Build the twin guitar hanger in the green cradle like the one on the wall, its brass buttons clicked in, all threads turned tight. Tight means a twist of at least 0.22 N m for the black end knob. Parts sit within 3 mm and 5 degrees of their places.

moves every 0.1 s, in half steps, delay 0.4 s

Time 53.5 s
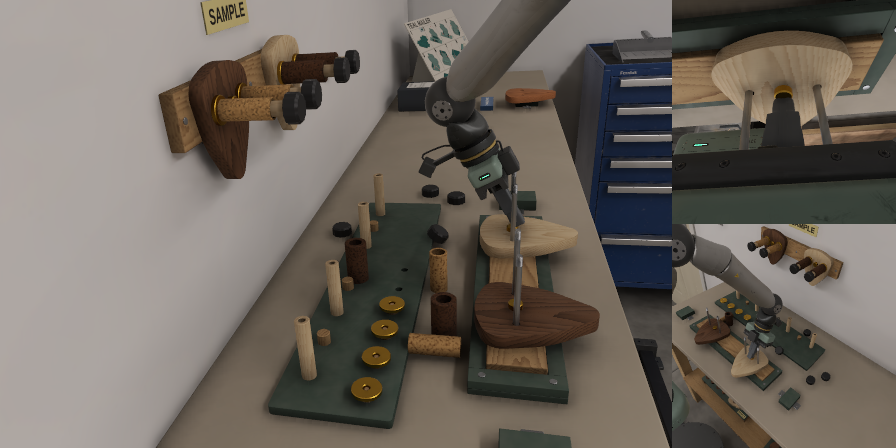C525 R564606462546588488525500597000e591493430

R429492443500458510540
R419494435500452510540
R415498431500450508519
R415500431500452506500
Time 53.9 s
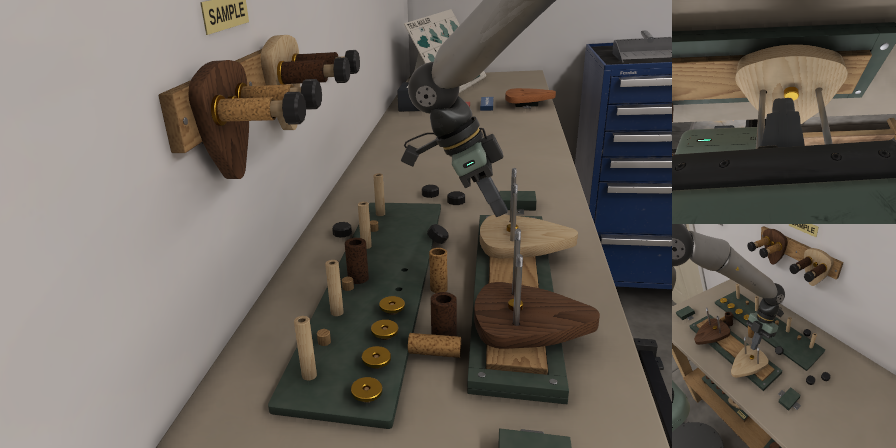C525 R554600459543590493513502599000e590492427

R417510431502454504500
R419520431502460502500
R425534437502474498500
R431546447502490496500
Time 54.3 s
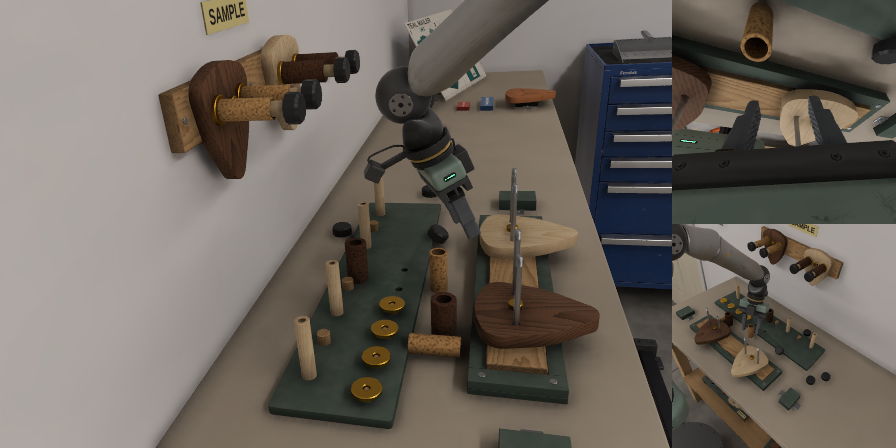C525 R535599444538592508476501597050e585494420

R449540461502504496500
R466526476502510496500
R484512490502508498500
hold
